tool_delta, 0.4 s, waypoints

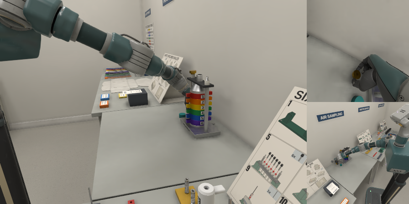R 188 373 953, 0 100 0, 100 0 1, 15, tips 15 26 124, 15 68 125, 6 44 74, -10 40 65, -21 39 59. Base. Camera 388, -2 31 95, 100 5 0

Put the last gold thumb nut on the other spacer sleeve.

R499500498500500500485t502517496i502483496m500500495r500500496l501501496 B500500500
